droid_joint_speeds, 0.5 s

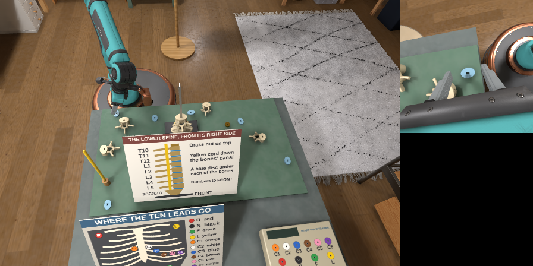R joints -62 -16 129 -26 76 -67, 318 288 72, 32 -30 -90, -68 -73 0, 63. Base. Camera 672 1024 989, -45 -29 -84, -60 80 4

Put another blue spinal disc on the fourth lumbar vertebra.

[0.01, 0.00, 0.01, 0.00, -0.01, 0.00, 0.43, 0.000, 0.000, 0.000]
